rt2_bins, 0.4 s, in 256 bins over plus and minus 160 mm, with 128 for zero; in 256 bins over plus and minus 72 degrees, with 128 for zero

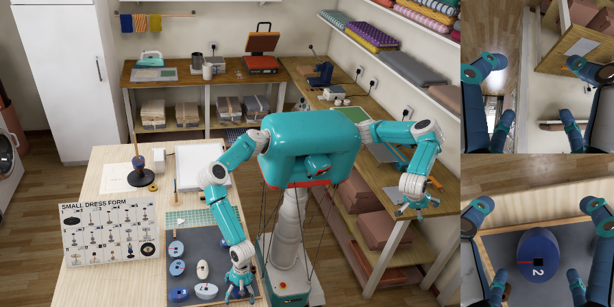R 526 -417 63, 9 -1 -100, -81 -59 -6, 115, tips 0 -64 123, 64 0 123, 0 64 123, -64 0 123. L 474 260 375, -23 59 -77, -48 -76 -44, 84, tips 0 48 123, 49 0 123, 0 -49 123, -49 0 123. Base. Camera 1226 -625 1257, -79 16 -60, 18 98 4

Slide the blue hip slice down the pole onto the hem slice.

0 126 127 106 128 128 128 71 128 138 128 118 128 128 128 118 128 138 128 128 128 128 128 128 128 128 84 128 128 128 128 128 128 128 128 128 128 128 128 128 128 128
